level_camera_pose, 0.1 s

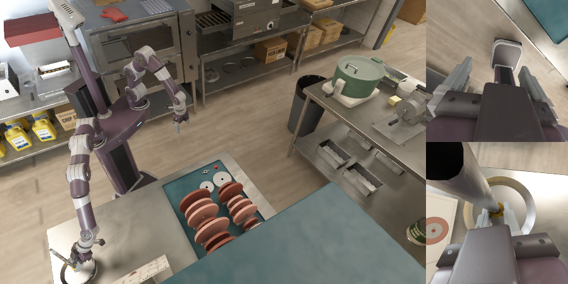R -667 1318 370, -44 78 -45, -74 -2 68, 27. L -192 1110 1120, 0 100 0, -51 0 -86, 94. Base. Camera 1398, 0 75 67, 100 0 0
R333830342456578455426498568027 L452777530500600500449500414094 B500500500

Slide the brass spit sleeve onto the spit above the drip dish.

R333835343457578454426499568000
